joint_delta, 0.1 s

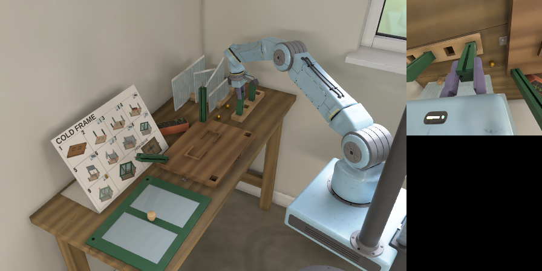R joints 20 65 7 52 -37 85 -48, 685 -217 127, -17 -4 -98, -20 98 -1, 25. Torso joints 586. Base. Camera -173 988 1018, 53 -59 -60, -75 -66 -1

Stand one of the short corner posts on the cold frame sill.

R499477489518522511568475 B500500500
